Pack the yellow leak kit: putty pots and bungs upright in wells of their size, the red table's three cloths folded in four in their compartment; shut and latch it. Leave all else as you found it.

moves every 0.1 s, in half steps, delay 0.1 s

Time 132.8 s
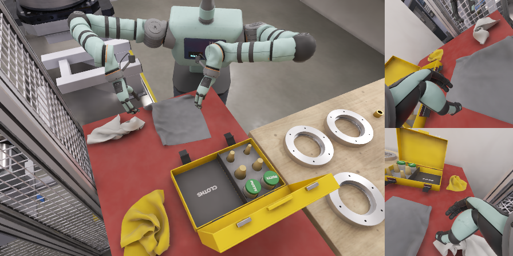C554 R452661399548587514504513401040t513513604i518566605m504566605e389626478 L514672414500600500535500594036t512485605i518436605m504436605e594609423

R500494485497498484500 L509500473500468500500
R500494485497498484500 L511502472500468500500
R500494485497496484500 L511502472498468499500
R500494485496496486500 L511502472498468499500
R500492485496498486500 L509502471500466500500
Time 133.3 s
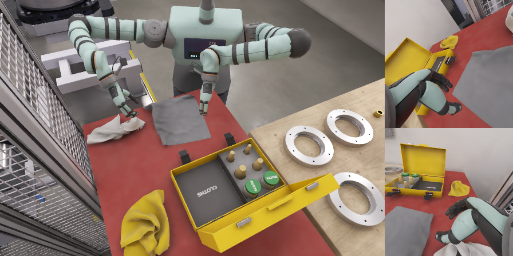C554 R451660394559579513509510401040t513513604i518566605m504566605e388629477 L516674405500600500505500600036t512485605i518436605m504436605e589606423

R500494487499498485500 L509504471500466500500
R500496487499496485500 L509502471498468499500
R500496485497496484500 L509502471498468499500
R500494485497498484500 L511502472500468500500
R500494485497498484500 L511504472500468500500
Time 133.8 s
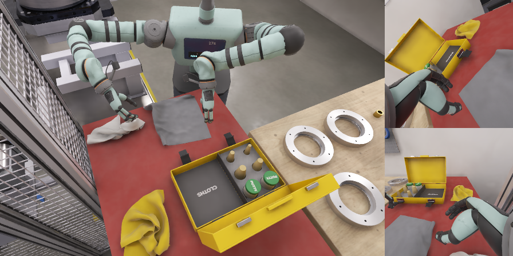C554 R451659390570570514513506401040t513513604i518566605m504566605e388632475 L519675397500600501473499596036t512485605i518436605m504436605e582604424

R505494485496496486500 L509512471498468499500
R505494485496496486500e501554477 L509526471498468499500e481506494
R500494487498498487500e501580477 L509540478500472500500e474530483
R497496491498498487500e504576480 L504552489
R499496491497498489500e508564482 L503552499498496499500
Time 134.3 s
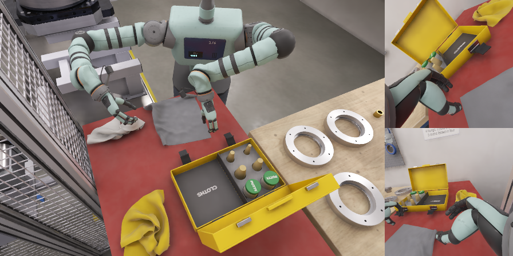C554 R451658385578560514517501401040t513513604i518566605m504566605e389646470 L520685390500600501450499587036t512485605i518436605m504436605e576609421

R502496494499500491500e507546483 L503540503
R503496499499500496500e508534488 L503524503
L503512503499500502500
hold
hold
